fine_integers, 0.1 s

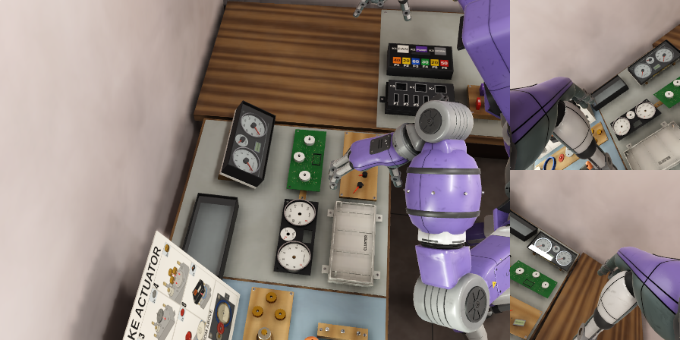R 447 -240 1150, 0 0 -100, 100 0 0, 72, tips 15 -12 123, 15 105 124, 6 44 78, -10 41 74. L 440 203 1107, 0 0 -100, -100 0 0, 96, tips 15 12 123, 21 -106 124, 4 -106 125, -13 -107 122. Camera 472 863 1996, 17 -58 -80, -98 -20 -6
44732,-23963,115006,-22202,-22224,20,7160,1508,-1219,12301,1537,10480,12402,613,4401,7752,-1027,4059,7433,44039,20341,110743,22214,-22209,13,9600,1505,1203,12307,2109,-10568,12423,399,-10622,12529,-1253,-10690,12154

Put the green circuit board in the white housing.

44724,-23963,115023,-22200,-22226,19,7186,1492,-1200,12307,1588,10564,12423,629,4367,7496,-981,3970,6702,44036,20346,110764,22215,-22208,15,9600,1505,1203,12307,2109,-10568,12423,399,-10622,12529,-1253,-10690,12154
